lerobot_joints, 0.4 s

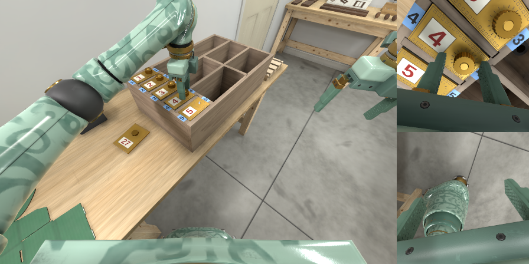R joints 100 74 -71 114 -132 135 3, 427 -373 237, 0 1 -100, -21 -98 -1, 110. L joints 87 7 -58 72 127 -150 -165, 568 47 186, -1 0 -100, 98 -21 -1, 46. Torso joints 261. Base. Head 0 54. Camera 172 0 499, 58 0 -81, 0 -100 0
{"right_j1.pos": 100.3, "right_j2.pos": 74.1, "right_j3.pos": -71.4, "right_j4.pos": 114.1, "right_j5.pos": -132.0, "right_j6.pos": 134.6, "right_j7.pos": 3.4, "right_grip.pos": 100, "left_j1.pos": 86.9, "left_j2.pos": 7.0, "left_j3.pos": -57.6, "left_j4.pos": 72.0, "left_j5.pos": 127.4, "left_j6.pos": -149.8, "left_j7.pos": -164.8, "left_grip.pos": 42, "t1.pos": 260.6, "forward.pos": 0.0, "left.pos": 0.0, "turn_left.pos": 0.0, "pan.pos": 0.0, "tilt.pos": 54.5}

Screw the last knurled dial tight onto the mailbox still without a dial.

{"right_j1.pos": 100.2, "right_j2.pos": 74.1, "right_j3.pos": -71.4, "right_j4.pos": 114.1, "right_j5.pos": -132.0, "right_j6.pos": 134.6, "right_j7.pos": 3.4, "right_grip.pos": 100, "left_j1.pos": 97.2, "left_j2.pos": 11.8, "left_j3.pos": -65.2, "left_j4.pos": 74.8, "left_j5.pos": 138.8, "left_j6.pos": -146.7, "left_j7.pos": -151.9, "left_grip.pos": 42, "t1.pos": 260.7, "forward.pos": 0.0, "left.pos": 0.0, "turn_left.pos": 0.0, "pan.pos": 0.0, "tilt.pos": 54.5}
